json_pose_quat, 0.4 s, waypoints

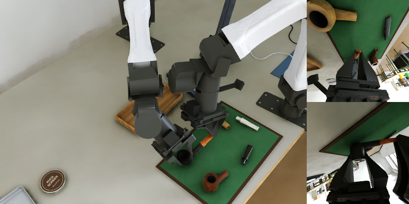R 402 150 38, -8 70 -71, -92 23 33, 36. L 298 173 56, 30 15 -94, 29 93 24, 13. Camera 782 394 772, -49 -44 -75, -63 78 -4
{"right": {"position": [0.402, 0.150, 0.038], "rotation": [0.180, -0.519, 0.764, 0.339], "gripper": 0.036}, "left": {"position": [0.298, 0.173, 0.056], "rotation": [0.136, 0.163, 0.972, 0.098], "gripper": 0.013}}

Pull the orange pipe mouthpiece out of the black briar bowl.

{"right": {"position": [0.403, 0.150, 0.038], "rotation": [0.177, -0.510, 0.768, 0.344], "gripper": 0.031}, "left": {"position": [0.297, 0.174, 0.060], "rotation": [0.128, 0.204, 0.958, 0.158], "gripper": 0.009}}
